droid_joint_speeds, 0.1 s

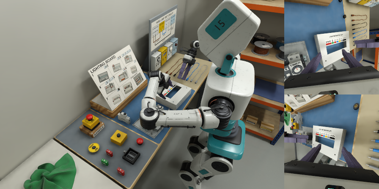R joints 73 96 -70 128 -61 67 41, 337 -261 118, 13 56 -82, -19 -80 -57, 90. L joints 88 28 -84 106 -74 64 62, 382 -62 119, -13 -56 -82, -18 -80 58, 90. Torso joints 338. Base. Camera 111 895 926, 33 -69 -65, -91 -42 -2

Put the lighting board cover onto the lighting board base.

[-0.20, -0.14, -0.15, 0.10, -0.28, -0.34, 0.10, 0.30, -0.20, 0.05, -0.12, 0.00, -0.16, -0.14, -0.12, 0.30, -0.001, 0.000, 0.000, 0.00]
